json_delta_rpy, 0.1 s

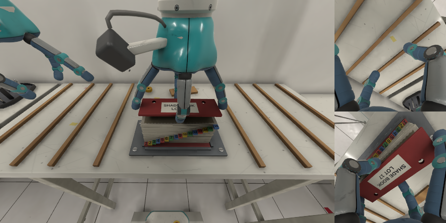R 318 -22 102, 0 -1 -100, 100 -1 0, 42, tips 0 -28 123, 79 0 120, 0 27 123, -79 0 120. L 363 248 123, 0 0 -100, -100 0 0, 57, tips 0 35 124, 96 0 109, 0 -35 123, -96 0 109. Base. Head 0 43. Camera 159 0 234, 73 0 -68, 0 -100 0

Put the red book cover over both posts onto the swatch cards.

{"right": {"position": {"x": 0.2, "y": 0.0, "z": -1.3}, "grip": 0.22}}
